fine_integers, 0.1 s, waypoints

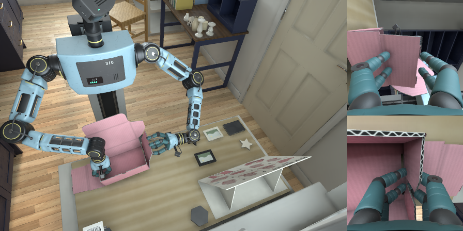R 407 -112 29, 1 -5 -100, -1 -100 5, 0, tips 18 -2 129, 19 9 131, -19 8 130, -19 -4 129. L 420 126 169, -1 -100 9, -1 9 100, 58, tips 19 37 131, 19 -37 131, -19 -37 131, -19 37 131. Base. Camera 934 -27 1051, -57 29 -77, 36 93 8
40717,-11219,2896,30870,-137,208,0,1789,-216,12867,1857,932,13117,-1857,808,13048,-1857,-372,12866,42030,12648,16944,14850,-150,-54,5751,1854,3679,13116,1857,-3692,13095,-1857,-3683,13108,-1857,3703,13125,0,0,0

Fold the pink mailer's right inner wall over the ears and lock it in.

40707,-11198,1821,30933,-85,73,0,1869,2298,11124,1857,-3325,9637,-1857,-3119,9780,-1857,3188,9879,42142,12608,16862,14876,-119,-64,5828,1854,3552,13056,1857,-3724,13153,-1857,-3716,13109,-1857,3682,13141,2,-14,-7
